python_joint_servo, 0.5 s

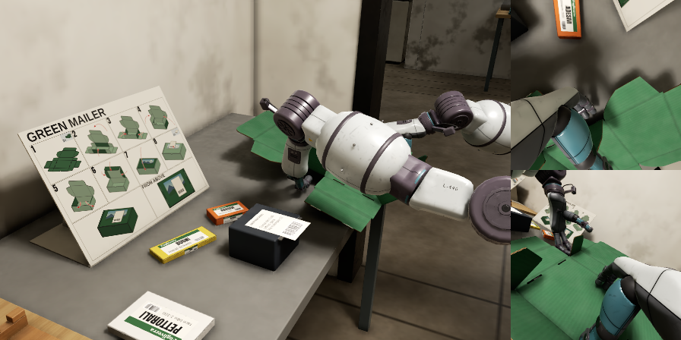R joints 54 26 -38 111 11 -64 39, 765 -36 31, 30 17 -94, 93 16 33, 100, tips 21 -3 152, 30 118 154, 5 118 154. L joints 79 21 -25 63 68 -92 103, 910 130 97, 2 -96 -28, -12 -28 95, 106, tips 21 5 153, 30 -121 154, 5 -121 154. Torso joints 431. Base. Camera 482 1243 596, 42 -80 -42, -88 -47 0
right.servo_j([0.950, 0.460, -0.665, 1.937, 0.197, -1.109, 0.687])
right.gripper.move(0.100)
right.move_thumb(0.021, -0.003, 0.152)
right.move_index(0.030, 0.118, 0.154)
right.move_middle(0.005, 0.118, 0.154)
left.servo_j([1.371, 0.375, -0.433, 1.106, 1.195, -1.598, 1.803])
left.gripper.move(0.106)
left.move_thumb(0.021, 0.005, 0.153)
left.move_index(0.030, -0.121, 0.154)
left.move_middle(0.005, -0.121, 0.154)
torso.move(0.431)
base.move(0.000, 0.000, 0.000)

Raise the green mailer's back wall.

right.servo_j([0.931, 0.458, -0.668, 1.916, 0.179, -1.066, 0.692])
right.gripper.move(0.104)
right.move_thumb(0.021, -0.008, 0.152)
right.move_index(0.029, 0.118, 0.155)
right.move_middle(0.006, 0.117, 0.155)
left.servo_j([1.280, 0.360, -0.404, 1.273, 1.157, -1.447, 1.769])
left.move_index(0.030, -0.120, 0.155)
left.move_middle(0.005, -0.120, 0.154)
